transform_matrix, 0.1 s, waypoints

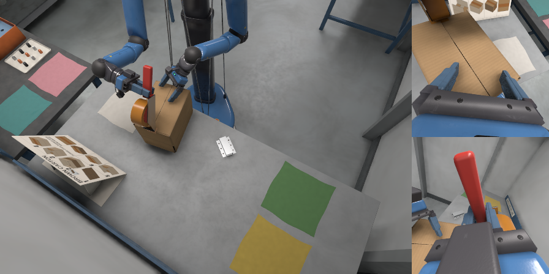R 516 -17 395, 21 97 -15, 84 -10 54, 26. L 391 -17 222, 49 -52 -70, -72 -69 0, 94. Base. Camera 1038 394 1239, -41 -15 -90, -25 97 -5
right matrix: -0.505 0.838 0.207 0.516 0.234 -0.098 0.967 -0.017 0.831 0.537 -0.147 0.395; gripper: 0.026
left matrix: 0.484 -0.724 0.492 0.391 -0.505 -0.690 -0.519 -0.017 0.714 0.003 -0.700 0.222; gripper: 0.094
base: 0.000 0.000 0.000

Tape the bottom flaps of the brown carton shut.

right matrix: -0.507 0.837 0.205 0.483 0.232 -0.097 0.968 -0.014 0.830 0.538 -0.145 0.389; gripper: 0.000
left matrix: 0.486 -0.727 0.485 0.391 -0.513 -0.687 -0.515 -0.017 0.708 0.001 -0.707 0.219
base: -0.001 -0.001 -0.001
